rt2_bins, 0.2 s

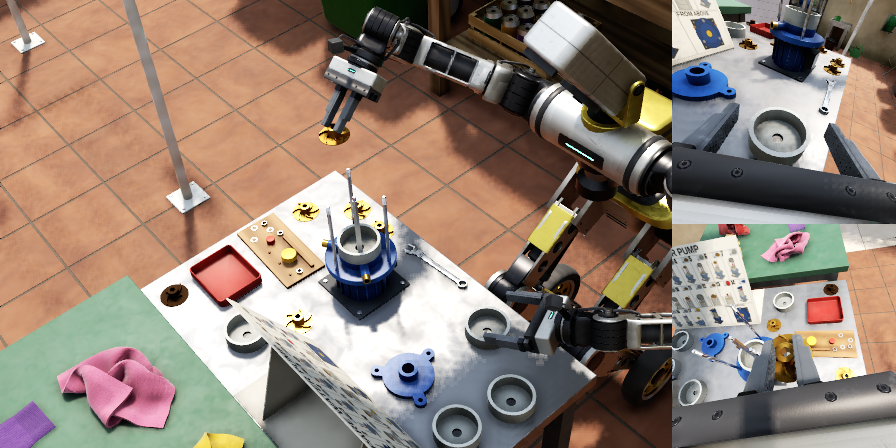R 536 -272 337, 76 13 -64, 17 -98 0, 21. L 482 141 69, 36 -88 -31, -93 -37 0, 100. Base. Camera 1283 850 1438, -38 -59 -71, -78 62 -10

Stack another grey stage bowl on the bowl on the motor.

0 143 160 132 128 129 115 255 128 128 128 128 128 128 22 128 128 128
